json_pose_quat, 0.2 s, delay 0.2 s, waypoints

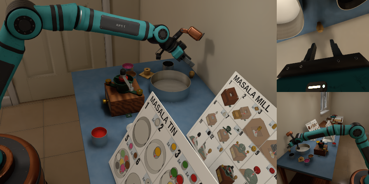R 1075 -94 93, 72 -21 -67, 28 96 0, 46. Camera 364 -1056 747, 34 74 -58, 91 -41 1
{"arm": {"position": [1.075, -0.094, 0.093], "rotation": [0.404, 0.127, 0.904, -0.059], "gripper": 0.046}}

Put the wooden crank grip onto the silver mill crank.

{"arm": {"position": [1.081, -0.098, 0.074]}}
